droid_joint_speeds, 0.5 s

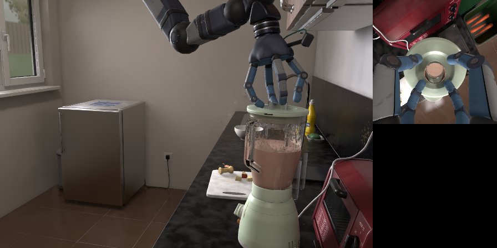R joints 83 36 81 -1 -103 136, 68 -541 1175, 3 -25 -97, -79 59 -18, 67, tips 0 -43 147, 41 0 146, -1 40 146, -39 0 147. Torso joints 649. Base. Camera -566 -1031 1271, 59 78 -20, 80 -60 1

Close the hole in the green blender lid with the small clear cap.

[0.00, -0.47, 1.13, 0.01, -0.24, -0.03, 0.55, 0.000, 0.000, 0.000, 0.000, 0.000, 0.000, 0.000, -0.005, 0.000, 0.006, 0.000, 0.000, 0.000, 0.000, 0.000, 0.000]
